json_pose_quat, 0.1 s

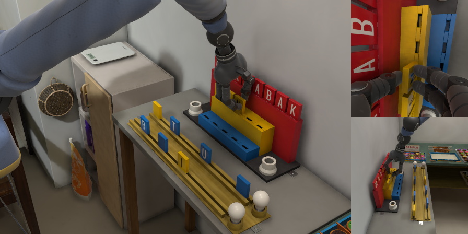R 752 -516 148, 34 -9 -93, -90 24 -36, 14, tips 0 -21 178, 15 16 177, -15 16 177. Camera -241 -1166 841, 61 57 -54, 68 -73 0
{"arm": {"position": [0.752, -0.516, 0.148], "rotation": [0.112, -0.599, 0.780, -0.142], "gripper": 0.014, "thumb": [0.000, -0.021, 0.178], "index": [0.015, 0.016, 0.177], "middle": [-0.015, 0.016, 0.177]}}

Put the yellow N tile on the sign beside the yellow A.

{"arm": {"position": [0.752, -0.516, 0.154], "gripper": 0.021, "thumb": [0.000, -0.023, 0.177], "index": [0.015, 0.019, 0.177], "middle": [-0.015, 0.019, 0.177]}}
